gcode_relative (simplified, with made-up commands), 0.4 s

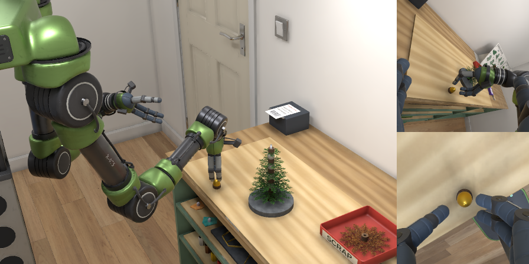R 545 55 67, 0 0 -100, -48 -87 0, 34, tips 0 -26 146, 12 25 147, -12 25 147. L 448 289 222, 81 -54 -22, -19 -60 77, 126, tips 0 75 145, 12 -74 147, -12 -74 147. Base. Camera -57 -1266 1005, 34 81 -48, 91 -41 -6

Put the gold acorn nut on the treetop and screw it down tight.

T1 G91 G1 X-0.2 Y-0.5 Z-29.5 A-0.1 B0.2 C0.3 S5.6
T1 M100 (thumb) 0.0 7.7 0.0
T1 M100 (index) 0.0 -7.5 0.1
T1 M100 (middle) 0.0 -7.4 0.1
